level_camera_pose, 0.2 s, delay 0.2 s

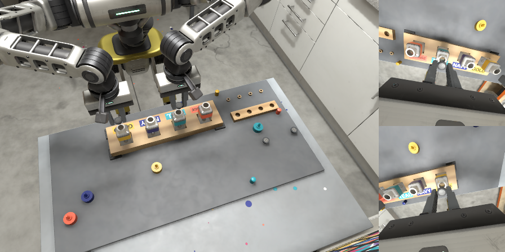R -193 608 397, 0 100 0, -95 0 -32, 23. L -20 608 454, 0 100 0, -95 0 -32, 23. Base. Camera 763, 2 85 53, 100 -2 0
R452652349500600500405500468023 L495652364500600500405500468023 B500500500

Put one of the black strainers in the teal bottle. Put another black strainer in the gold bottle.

R452659349500600500405500468019 L495659364500600500405500468019
